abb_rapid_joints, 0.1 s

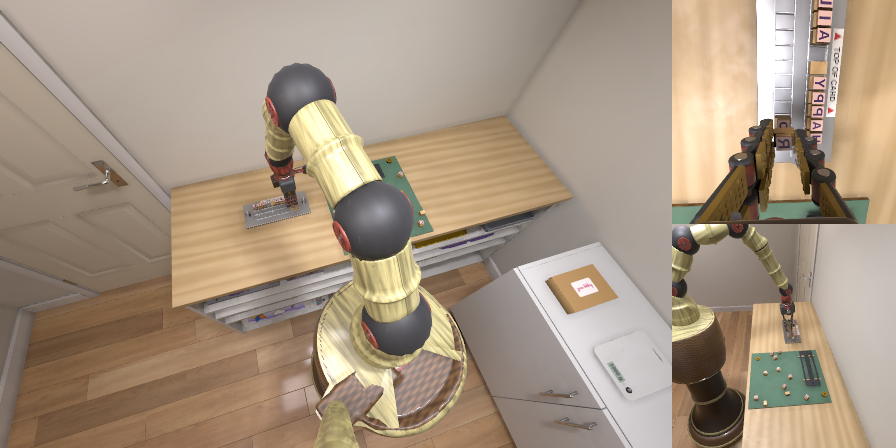R joints 8 32 34 85 -3 25 -78, 626 -93 95, 7 -3 -100, 95 -30 8, 21. Torso joints 402. Base. Camera 32 151 1015, 38 -30 -88, -62 -79 0
MoveAbsJ [8.4,31.8,34.3,84.8,-2.8,24.5,-78.2], vmax, fine, tool0;
g_MoveTo 21.3;
Set_torso [401.9];
Set_base [0.0,0.0,0.0];

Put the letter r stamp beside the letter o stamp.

MoveAbsJ [6.5,33.3,34.8,83.7,-4.3,23.0,-71.0], vmax, fine, tool0;
g_MoveTo 16.6;
Set_base [0.1,0.0,0.0];
